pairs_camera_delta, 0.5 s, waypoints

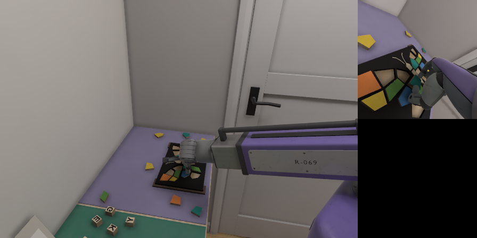R 37 199 966, 8 80 60, 1 -60 80, 6, tips 17 29 104, 18 67 105, 7 33 71, -8 28 64, -17 31 56. Base. Camera 650, 2 -88 -47

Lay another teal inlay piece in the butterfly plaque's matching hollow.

position x=-2 y=+4 z=+0 rotation rx=-1.4 ry=-1.5 rz=+2.8 grip=-6 thumb thumb_x=+0 thumb_y=+6 thumb_z=-2 index index_x=+1 index_y=-7 index_z=-3 middle middle_x=+0 middle_y=+0 middle_z=+0 ring ring_x=+0 ring_y=+0 ring_z=-1 little little_x=+0 little_y=+0 little_z=+0 | base forward=+0 left=+0 turn_left=+0.0
